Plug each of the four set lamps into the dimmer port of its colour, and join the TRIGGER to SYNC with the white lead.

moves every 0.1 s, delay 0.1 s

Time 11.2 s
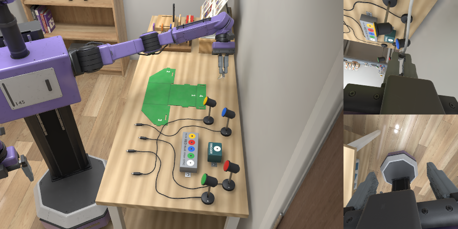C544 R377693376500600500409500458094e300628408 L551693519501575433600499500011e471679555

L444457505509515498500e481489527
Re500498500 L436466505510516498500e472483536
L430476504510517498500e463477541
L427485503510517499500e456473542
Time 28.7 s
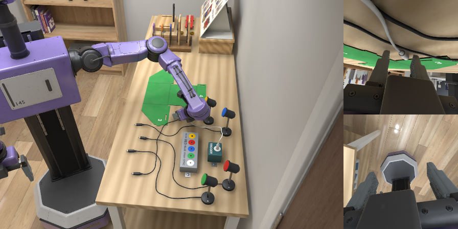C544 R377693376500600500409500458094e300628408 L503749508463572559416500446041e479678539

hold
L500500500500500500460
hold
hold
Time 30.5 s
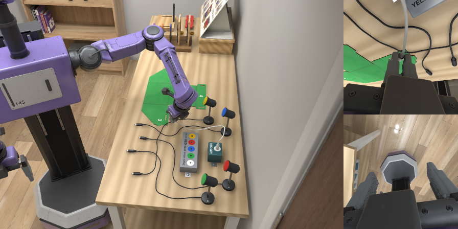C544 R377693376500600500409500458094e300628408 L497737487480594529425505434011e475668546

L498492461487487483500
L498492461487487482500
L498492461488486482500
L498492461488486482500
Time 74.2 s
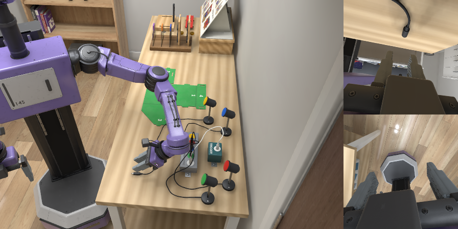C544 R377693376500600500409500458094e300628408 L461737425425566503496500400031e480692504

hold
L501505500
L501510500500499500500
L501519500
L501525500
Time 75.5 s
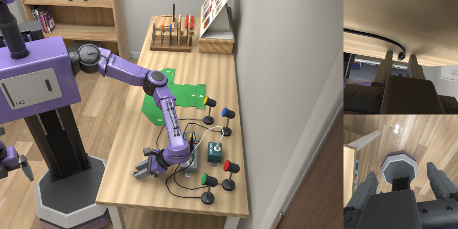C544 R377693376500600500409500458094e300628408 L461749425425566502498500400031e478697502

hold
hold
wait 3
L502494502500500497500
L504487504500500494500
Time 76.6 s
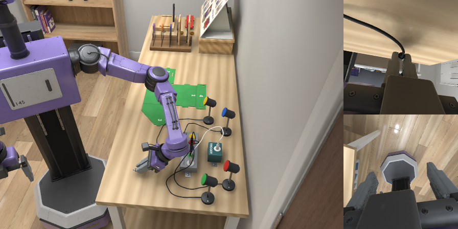C544 R377693376500600500409500458094e300628408 L464743427432573502497500400011e480693507

L525486531499501475500
L527490533499502475500
L527492534499502475500
L527493534499501475500
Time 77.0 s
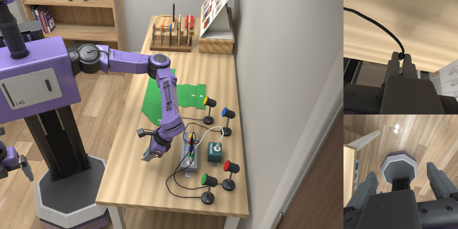C544 R377693376500600500409500458094e300628408 L471737436455589501496499400011e482685518

L527493535498501474500
L528492534498501474500
L528491535498501474500
L528491534499501475500
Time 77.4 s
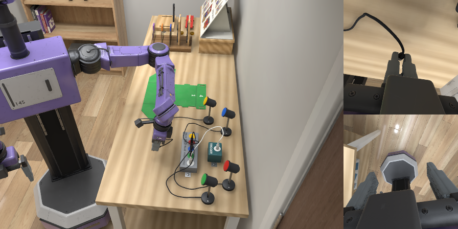C544 R377693376500600500409500458094e300628408 L480735447482598500495499400011e481679531

L528491534499501475500
L528490533499501475500e485482535
L529490532499501474500e485479534
L530490530499501474500
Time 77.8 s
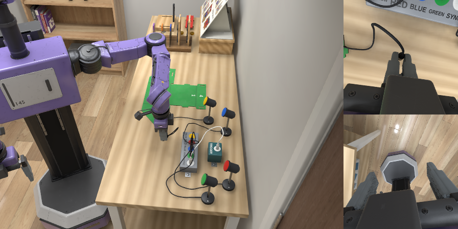C544 R377693376500600500409500458094e300628408 L489732458510599498493499400011e477674543

L532492526499501474500
L535493521498501474500
L539496514498501475500
L542498507498501475500
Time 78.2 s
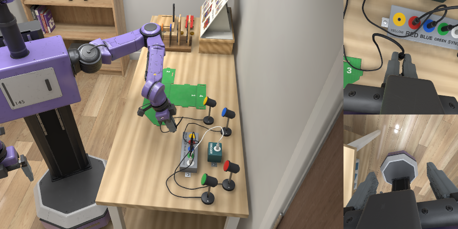C544 R377693376500600500409500458094e300627408 L499729467538592497492500400011e472668552

L542504502498501476500
L539509498498501479500
L528514497499501485500
L516517498
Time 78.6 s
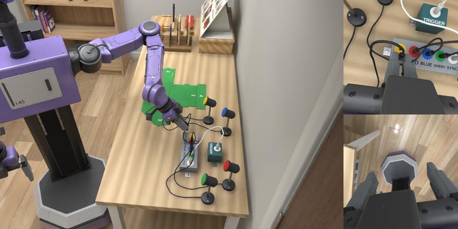C544 R377693376500600500409500458094e300627408 L513730469561579495491500400011e471667553

L507513499
L502508500
hold
hold
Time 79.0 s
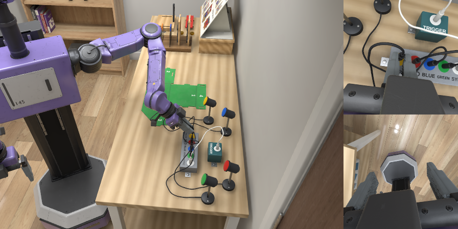C544 R377693376500600500409500458094e300627408 L517734469567574494491501400011e473668552

hold
L500502500499499501500
L500505500
L500507500
L500507500500500501500
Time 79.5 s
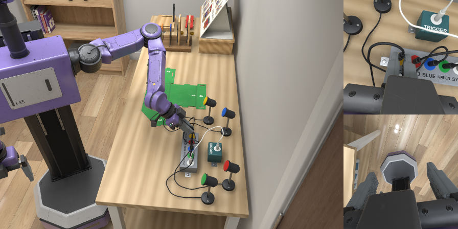C544 R377693376500600500409500458094e300627408 L517735469566575494491500400011e473669552

L500507500
L500507500
L499508500
L499509500
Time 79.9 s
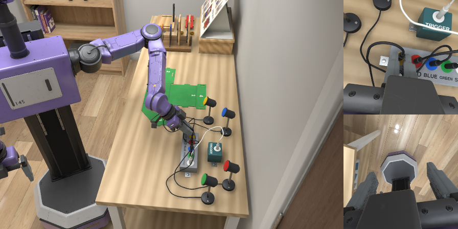C544 R377693376500600500409500458094e300627408 L517737469566575494491500400011e473669551

L499511500500500501500
L500513500
L500514500
L500514500501500503500
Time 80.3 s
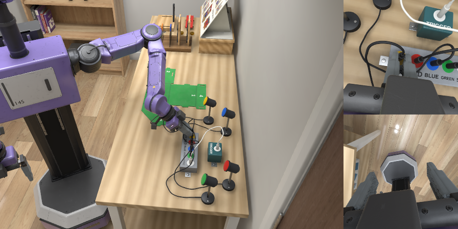C544 R377693376500600500409500458094e300627408 L517739469567574494492500400011e473669551

L500512500
hold
L500508500500500503500
L500504500500500502500
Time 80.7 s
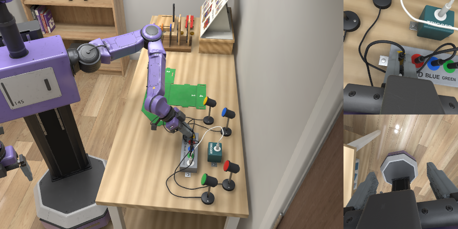C544 R377692376500600500409500458094e300627408 L517739469567574494492500400011e474670550

L500501500
L500499500
hold
hold
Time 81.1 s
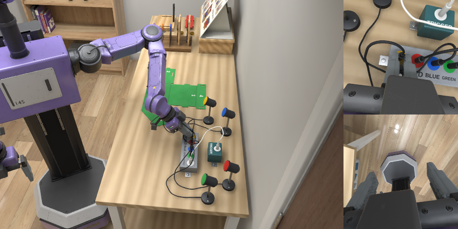C544 R377693376500600500409500458094e300628408 L517739469566575494492500400011e473670550

hold
hold
L500499500500500500512
hold
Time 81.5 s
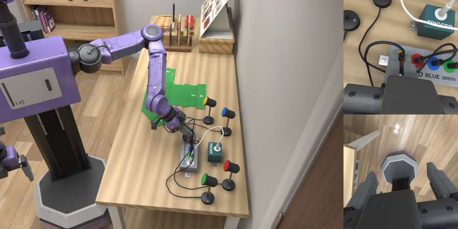C544 R377693376500600500409500458094e300627408 L517739469566575494492500400013e473670551

hold
hold
L498499500
L493497501
L485493501
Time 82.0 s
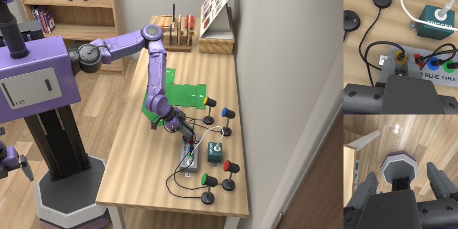C544 R377693376500600500409500458094e300627408 L517739469566575494492500400023e473670551

L471486503500500501500
L459479504500500503538e494490508
L448472506501500508500
L443468506502500513500
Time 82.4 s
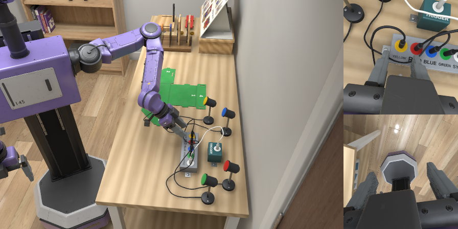C544 R377693376500600500409500458094e300627408 L508734469565576494491499400058e472668553

L442466506502500515500
L445468506502500516500
L455474505502500513500
L468481504502500510500
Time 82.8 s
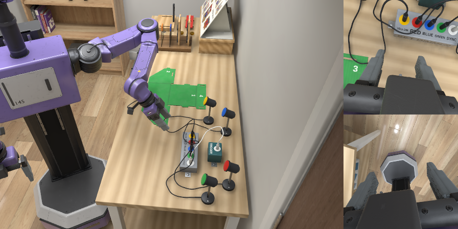C544 R377693376500600500409500458094e300627408 L489724471552585495491499400061e469665556

L482489502
hold
hold
L499500500500500501500
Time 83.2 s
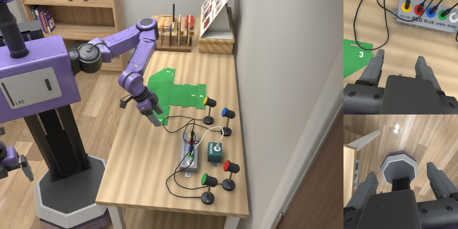C544 R377693376500600500409500458094e300627408 L483720472546589496491500400061e469665557

hold
hold
hold
hold
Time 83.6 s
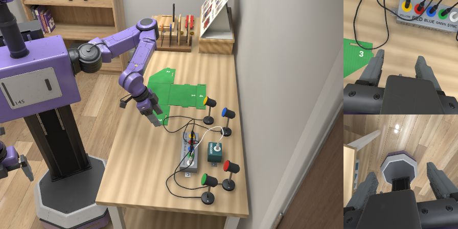C544 R377693376500600500409500458094e300627408 L483720472546589496491500400061e469665557

hold
hold
hold
hold
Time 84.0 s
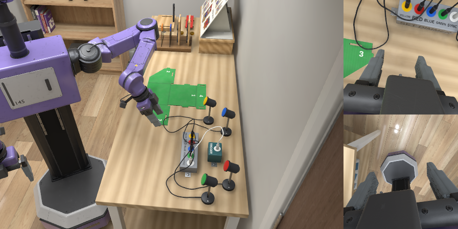C544 R377693376500600500409500458094e300627408 L483720472546589496491500400061e469665557

done
